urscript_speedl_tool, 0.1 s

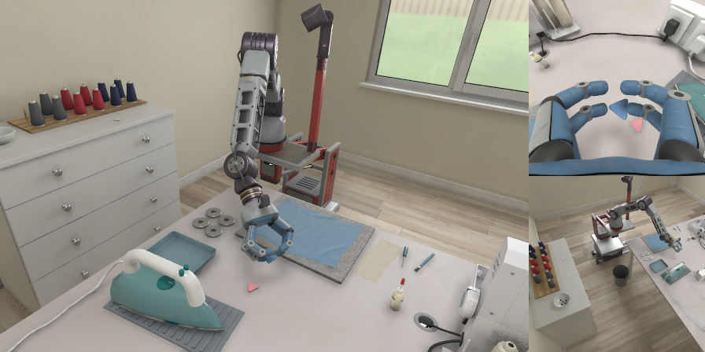R 51 569 643, 37 59 -72, -90 4 -44, 14, tips 18 -18 129, 18 12 127, -18 21 131, -18 -21 131. Base. Camera 1437, 2 47 88, 100 -5 0

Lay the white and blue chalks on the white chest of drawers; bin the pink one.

speedl(in_tool([-0.029, 0.112, -0.214, -0.23, 0.15, 0.36]), a=5)
rq_move(226)
set_thumb([0.000, 0.000, 0.000])
set_index([0.000, 0.000, 0.000])
set_middle([0.000, 0.000, 0.000])
set_ring([0.000, 0.000, 0.000])
set_base([0.000, 0.000, 0.00])
